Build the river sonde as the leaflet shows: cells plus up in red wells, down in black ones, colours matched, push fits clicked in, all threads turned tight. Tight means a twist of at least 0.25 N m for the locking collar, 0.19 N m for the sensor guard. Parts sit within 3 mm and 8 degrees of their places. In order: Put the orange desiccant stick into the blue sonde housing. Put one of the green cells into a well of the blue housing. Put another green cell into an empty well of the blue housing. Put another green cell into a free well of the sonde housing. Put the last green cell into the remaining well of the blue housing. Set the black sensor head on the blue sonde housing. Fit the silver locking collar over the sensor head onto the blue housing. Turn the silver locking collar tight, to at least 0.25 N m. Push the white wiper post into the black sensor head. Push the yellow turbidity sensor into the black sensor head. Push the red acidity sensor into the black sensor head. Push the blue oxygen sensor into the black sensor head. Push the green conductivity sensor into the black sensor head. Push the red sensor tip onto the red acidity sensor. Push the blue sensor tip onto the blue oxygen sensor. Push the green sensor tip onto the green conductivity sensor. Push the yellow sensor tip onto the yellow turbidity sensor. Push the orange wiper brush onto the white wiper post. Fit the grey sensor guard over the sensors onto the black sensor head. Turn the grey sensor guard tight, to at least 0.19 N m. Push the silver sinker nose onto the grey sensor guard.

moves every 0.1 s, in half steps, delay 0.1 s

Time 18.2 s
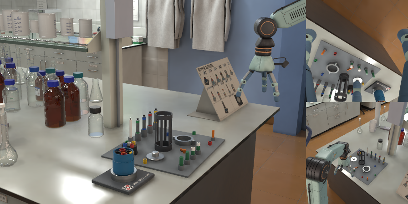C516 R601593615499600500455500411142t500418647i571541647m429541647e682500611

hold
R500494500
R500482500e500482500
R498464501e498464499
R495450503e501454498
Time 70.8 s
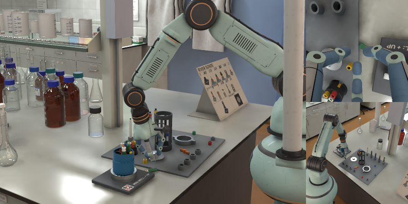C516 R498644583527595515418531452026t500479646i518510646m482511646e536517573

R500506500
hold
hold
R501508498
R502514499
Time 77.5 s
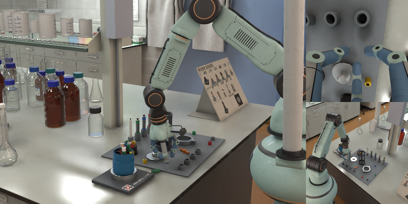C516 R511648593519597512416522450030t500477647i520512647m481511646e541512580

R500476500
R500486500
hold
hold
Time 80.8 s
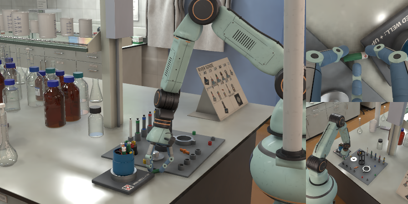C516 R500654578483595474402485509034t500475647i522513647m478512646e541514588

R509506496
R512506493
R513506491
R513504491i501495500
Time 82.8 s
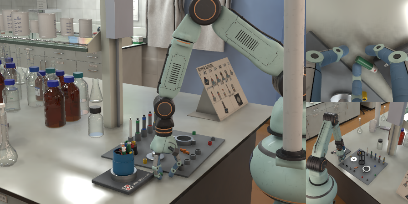C516 R508656572500600500400500507034t500475647i522512647m478512646e539513573

R508500494
R505500495
hold
hold
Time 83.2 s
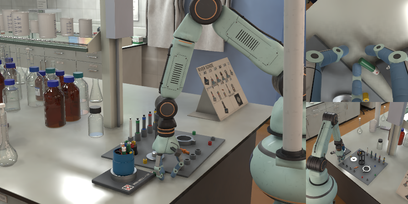C516 R510656571500600500400500507034t500475647i522512647m478512646e539512573

hold
R498500501500504500500
R495500503500508500500
R495502505500508500500
R495502505500508500500
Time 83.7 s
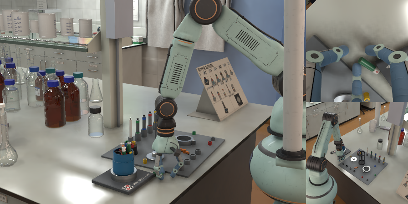C516 R509656572500600500401500510034t500475647i522512647m478512646e539512573

R495500505500510500500
R495500505500510500500
R495502505500510500500
R495502505500508500500
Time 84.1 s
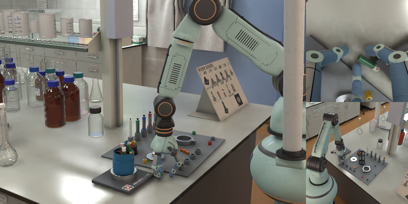C516 R508656573500600500401500517034t500475647i522512647m478512646e539513574

R495502505500508500500
R495502505500508500500
hold
hold
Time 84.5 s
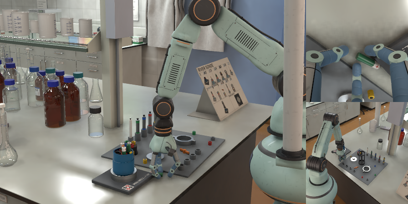C516 R507656574500600500403500523034t500475647i521512646m478512646e539513574

Rt500506500i496499500m504498500
Rt500510500m508495500
Rt500505500i496498500
Rt500505500i496498500m504498500
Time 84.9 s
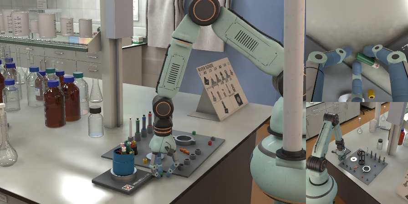C516 R507656574500600500403500523024t500482647i519511646m483510646e539513574

Ri496498500m503499500
Ri496498500
Rt500502499i498499499m502499499
Rt500505498i495497497m506496497
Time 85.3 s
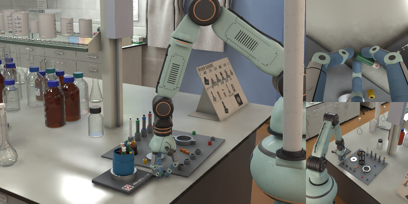C516 R507656574500600500403500523016t500485647i515509646m486508646e539513574

R501500498i494497497m507496497
R505500495
R513500491i495498498
R515500489
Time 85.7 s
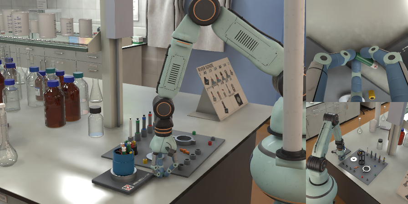C516 R508656573500600500403500523011t500489645i514507645m488505645e539513574

R515500489
R515500489
R515500489
R515500489
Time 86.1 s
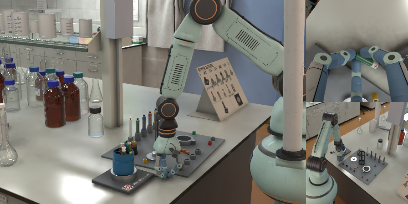C516 R511656571500600500403500523011t500489645i514507645m488505645e539512573

R513500491
R508500494
hold
hold
